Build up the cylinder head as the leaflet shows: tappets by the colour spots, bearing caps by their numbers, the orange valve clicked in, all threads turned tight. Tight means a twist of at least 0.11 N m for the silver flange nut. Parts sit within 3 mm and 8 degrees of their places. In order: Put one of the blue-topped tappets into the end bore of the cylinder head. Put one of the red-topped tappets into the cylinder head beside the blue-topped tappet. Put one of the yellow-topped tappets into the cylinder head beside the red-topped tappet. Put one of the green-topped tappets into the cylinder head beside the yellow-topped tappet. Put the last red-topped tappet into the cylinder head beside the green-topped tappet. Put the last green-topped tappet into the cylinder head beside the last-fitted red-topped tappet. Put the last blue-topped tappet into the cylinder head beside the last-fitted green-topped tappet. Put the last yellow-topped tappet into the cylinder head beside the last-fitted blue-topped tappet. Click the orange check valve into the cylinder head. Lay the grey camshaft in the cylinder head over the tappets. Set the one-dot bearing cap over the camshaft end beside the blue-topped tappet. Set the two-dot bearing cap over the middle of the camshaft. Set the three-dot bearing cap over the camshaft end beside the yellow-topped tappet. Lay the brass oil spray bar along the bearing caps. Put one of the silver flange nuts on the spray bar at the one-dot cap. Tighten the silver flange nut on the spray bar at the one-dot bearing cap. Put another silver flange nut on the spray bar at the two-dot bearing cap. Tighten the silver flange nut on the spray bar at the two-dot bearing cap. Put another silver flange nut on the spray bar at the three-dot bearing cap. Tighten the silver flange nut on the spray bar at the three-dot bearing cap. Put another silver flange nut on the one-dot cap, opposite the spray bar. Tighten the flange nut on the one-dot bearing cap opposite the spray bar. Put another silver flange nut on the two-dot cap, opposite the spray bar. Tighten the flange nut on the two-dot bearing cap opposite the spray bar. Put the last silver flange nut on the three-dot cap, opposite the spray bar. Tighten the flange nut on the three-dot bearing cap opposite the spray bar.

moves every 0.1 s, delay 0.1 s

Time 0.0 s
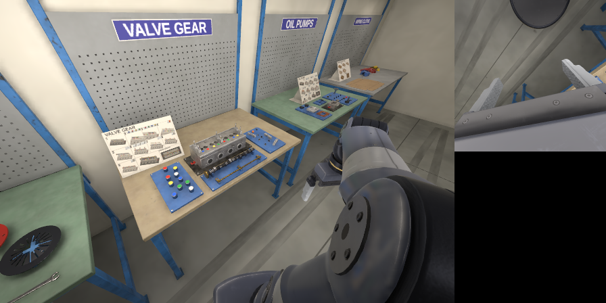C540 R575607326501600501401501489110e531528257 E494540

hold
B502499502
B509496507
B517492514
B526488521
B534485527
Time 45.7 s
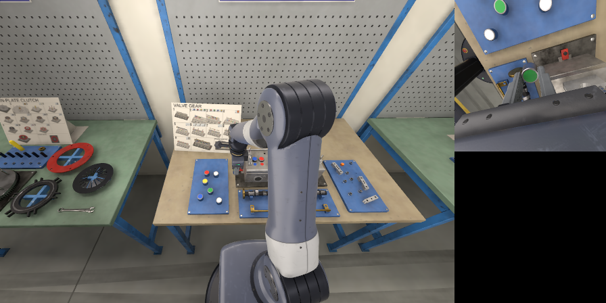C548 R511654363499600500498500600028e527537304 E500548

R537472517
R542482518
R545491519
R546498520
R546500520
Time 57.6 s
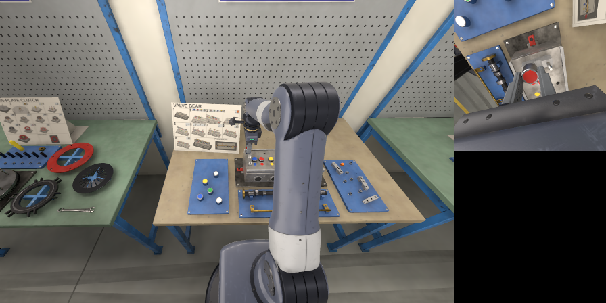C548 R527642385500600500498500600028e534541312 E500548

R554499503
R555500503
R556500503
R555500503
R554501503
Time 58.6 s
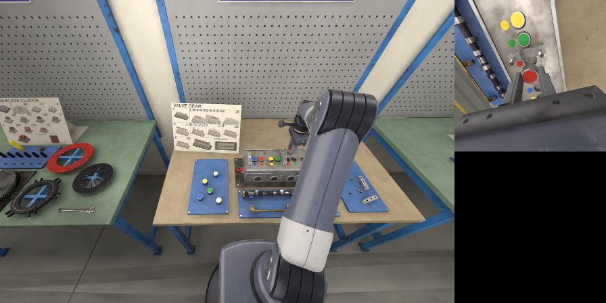C548 R580651389500600500498500600028e558549320 E500548

R499513499
hold
R500499499
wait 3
R499499499
hold
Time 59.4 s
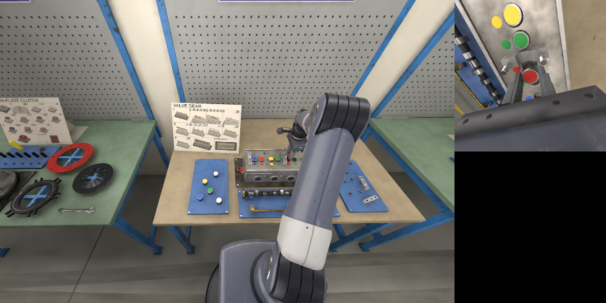C548 R580659389500600500498500600028e559552323 E500548

R499499499
hold
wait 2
R500500499
R499503499
R499504499
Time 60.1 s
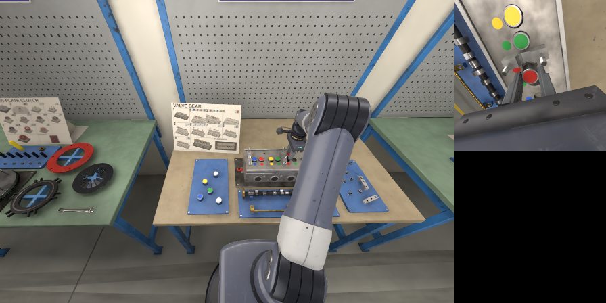C548 R580659389500600500498500600028e559552323 E500548

R499504499
R499505499
R499505499
R499504499
R499504499
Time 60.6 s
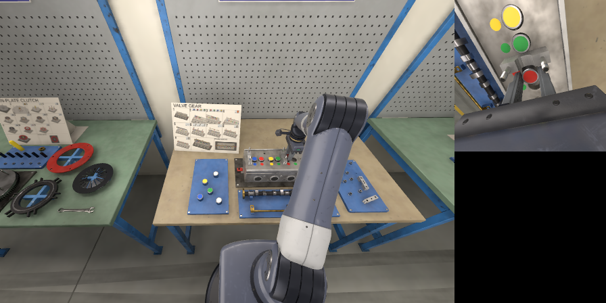C548 R579662389500600500498500600028e559554324 E500548

R500505499
R500505499
R500505499
R500504499
R500504499
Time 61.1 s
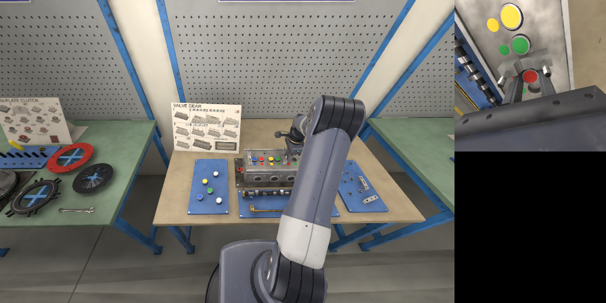C548 R579665389500600500498500600028e559555325 E500548

R500504499
R500504499
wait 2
R500501499
R500500499500500501513
hold
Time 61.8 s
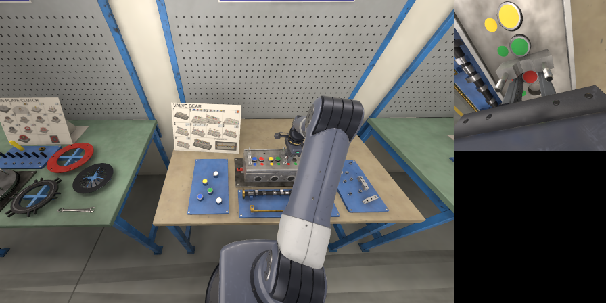C548 R579667389500600500498500600028e559556326 E500548

hold
hold
R500497499
R500487499
R500476499
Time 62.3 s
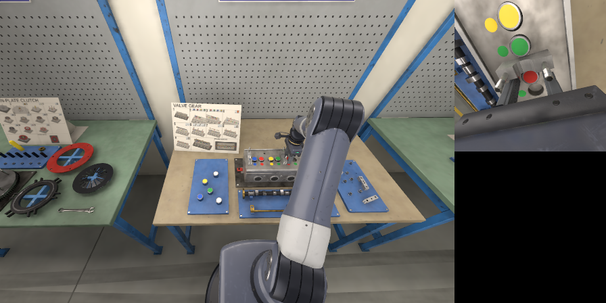C548 R579666389499600500498500600041e559556325 E500548

R499464499
R495456498
R480464492
R464478487
R455489484
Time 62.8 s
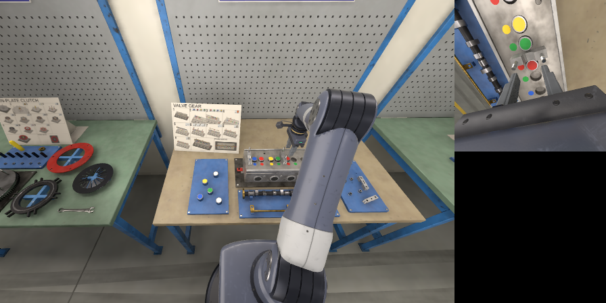C548 R575649388499600500498500600041e555547318 E500548

R453496482
R451499482500500500500
R452500483
R452500483
R453499483
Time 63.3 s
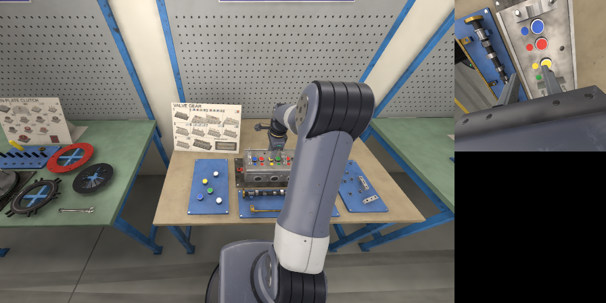C548 R549646378500600500498500600041e543539309 E500548

R452499482
R453501483
R453507483500500500500
R455514483
R457521484
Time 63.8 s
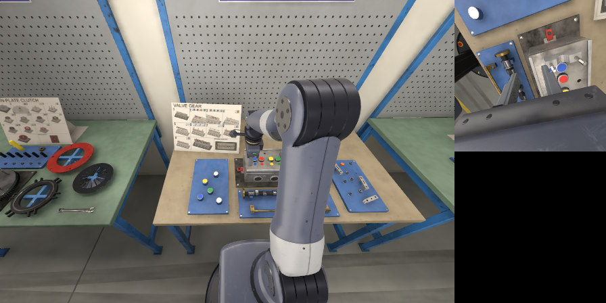C548 R522647369500600500498500600041e532536304 E500548

R459526486
R461528486
R461529486500500501503
R461529485
R461528486500500500500
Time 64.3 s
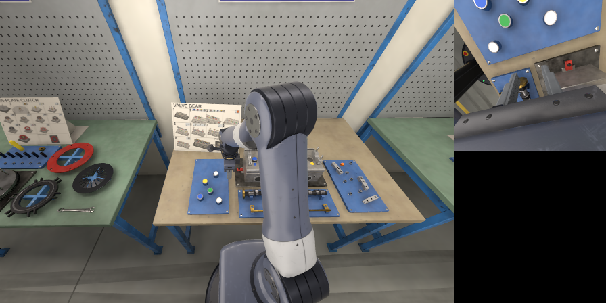C548 R499662361500600500498500600045e520540308 E500548

R462527486
R465525487
R473519490
R482513493
R491506496
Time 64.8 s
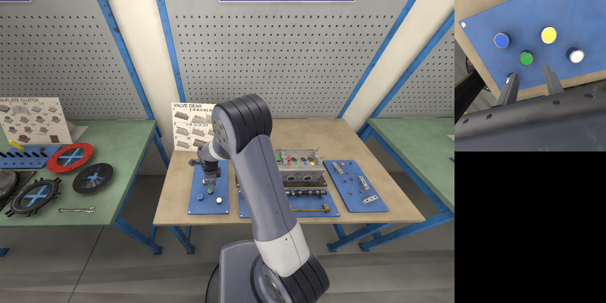C548 R479676354501600500498500600044e506549313 E500548

hold
hold
hold
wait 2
R502500500
hold
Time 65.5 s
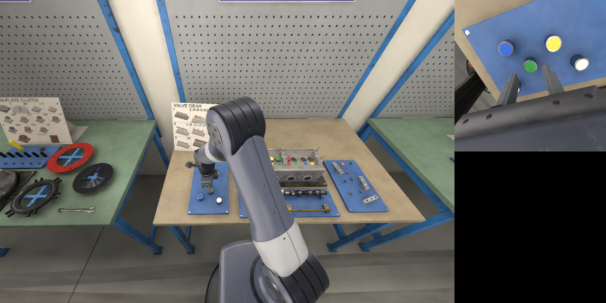C548 R477678353500600500498500600044e504550313 E500548

R502499499
hold
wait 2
R501510500
R501521499
R501522499
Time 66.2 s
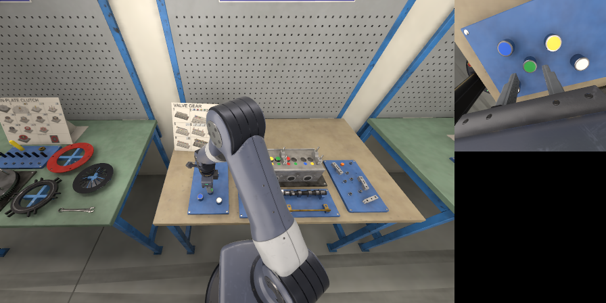C548 R477680354500600500498500600044e503551314 E500548

R501517499
R501510499
R501504499
hold
hold
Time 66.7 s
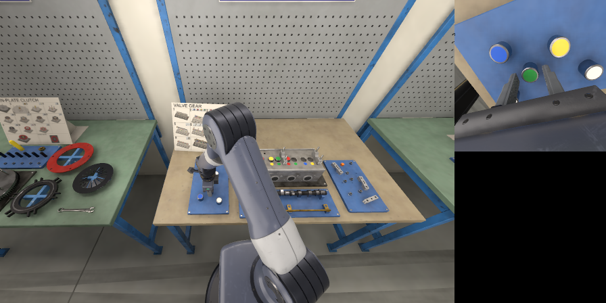C548 R477688353500600500498500600044e501556318 E500548

R501499500500500500477
hold
hold
hold
hold
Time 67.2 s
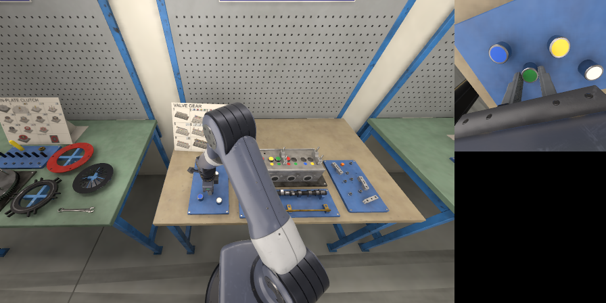C548 R477688353500600500498500600029e501556318 E500548

hold
hold
R501499499500500500504
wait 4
R501488500
R503475501
R513466503
R523463506
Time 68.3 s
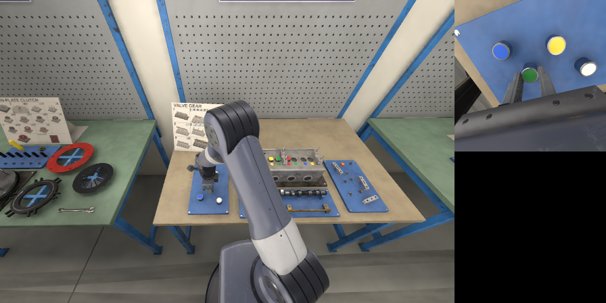C548 R478683354500600500498500600028e503553316 E500548

R532465508
R538468511
R540470512
R540470512500500500500
R541470512
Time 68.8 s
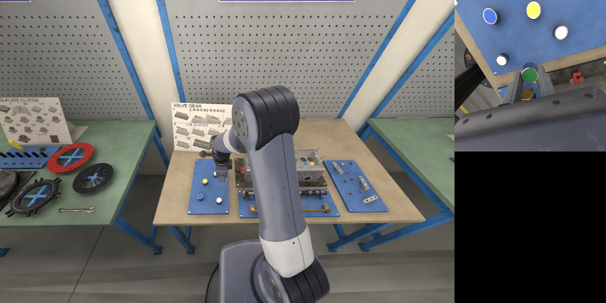C548 R495664359500600500498500600028e517541309 E500548

R541469512
R541469512
R541470512
R542474513
R545479514500500500500
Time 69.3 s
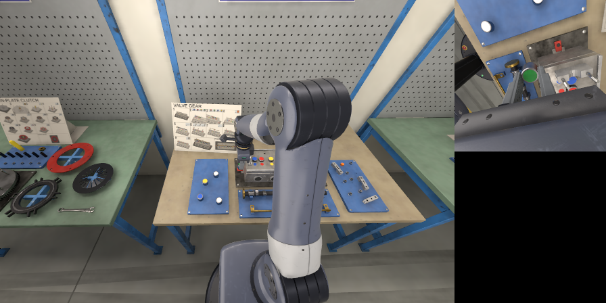C548 R517648366500600500498500600028e530535302 E500548

R547487515
R548495514
R550499515
R549500515
R550500515
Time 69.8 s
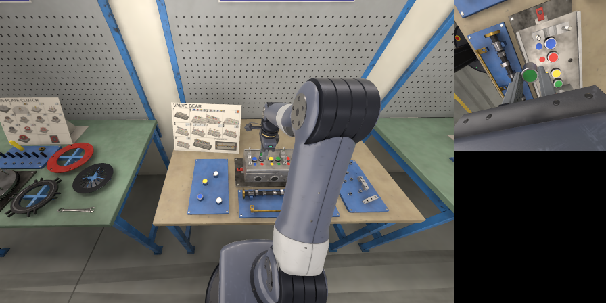C548 R543641375500600500498500600028e541536304 E500548

R549500515
R549500515
R549501514501500500500
R547506514
R544514513
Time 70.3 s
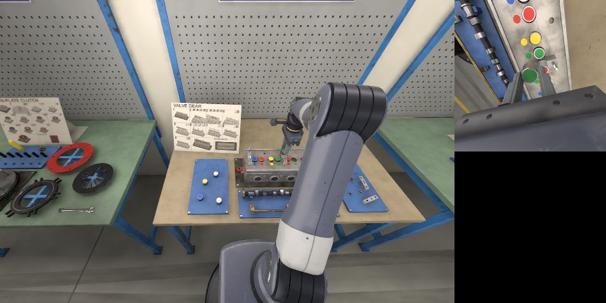C548 R571642383499600500498500600028e552542312 E500548

R536526511
R527534508
R516531504
R508522501
R502511500
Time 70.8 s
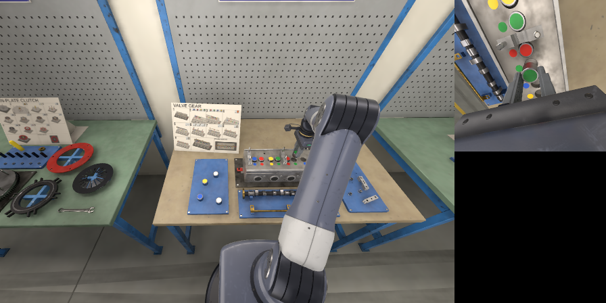C548 R588656389499600500498500600028e562553322 E500548

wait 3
R500499499
hold
hold
R499499499
hold
hold
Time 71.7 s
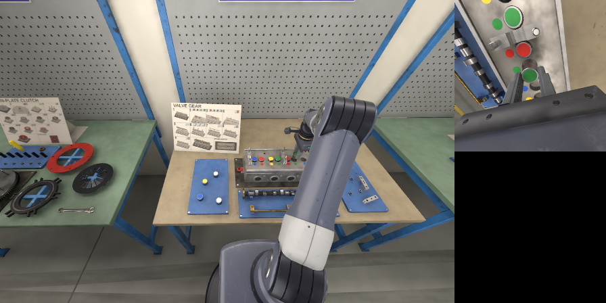C548 R589659389500600500498500600028e563554323 E500548

hold
R500500499
R500503498
R500505498
R501505499
R501504499
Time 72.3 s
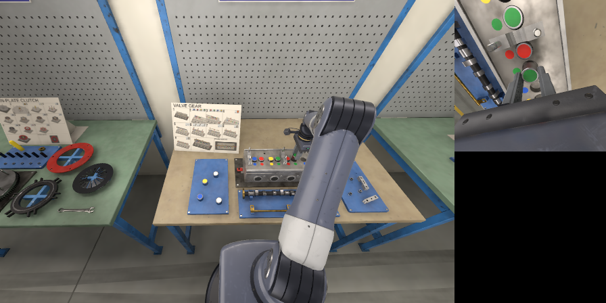C548 R589661389500600500498500600028e563555323 E500548

R500504499
R500505498
R500505499
R500504499
R500504499
